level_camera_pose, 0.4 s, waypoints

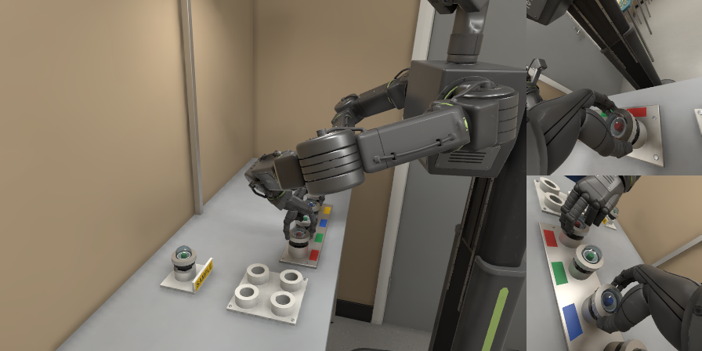R 149 479 983, 0 100 -1, -96 0 -29, 51, tips 13 7 104, 20 71 105, 5 71 105, -9 34 48, -18 34 43. L 98 481 810, 0 100 0, -93 0 -37, 51, tips 13 -7 104, 20 -71 106, 5 -70 105, -8 -35 47, -18 -35 43. Base. Camera 547, 0 37 93, 100 -1 0
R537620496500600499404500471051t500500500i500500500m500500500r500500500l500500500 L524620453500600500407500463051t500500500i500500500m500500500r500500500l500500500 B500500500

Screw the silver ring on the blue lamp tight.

R537619496501600500424501435055t500497500i500503500m500503500 L524620453500600500429499430055t500501500i500497500m500498500l500501500
